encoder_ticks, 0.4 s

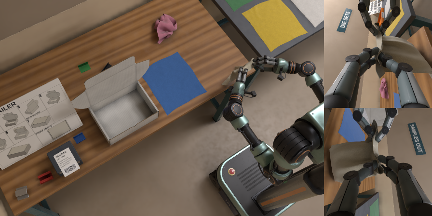R joints -18 -6 120 66 -53 -61, 474 -50 1006, 68 72 -13, 19 0 98, 0, tips 0 -8 147, 12 7 148, -12 7 148. L joints -15 -7 118 66 -58 -62, 474 30 1004, 61 -78 -13, -20 0 -98, 0, tips 0 7 146, 12 -4 148, -12 -6 147. Torso joints 761. Base. Camera 75 860 2476, 28 -25 -93, -55 -83 6
1844,1984,3417,2795,1442,1354,0,0,-8,147,12,7,148,-12,7,148,1873,1965,3388,2802,1386,1343,0,0,7,146,12,-4,148,-12,-6,147,761,0,0,2048

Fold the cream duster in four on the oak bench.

1863,1995,3485,2758,1390,1456,0,0,7,141,12,-5,143,-12,-4,143,1891,1970,3456,2767,1333,1438,0,0,-6,140,12,7,143,-12,3,143,761,0,0,2048
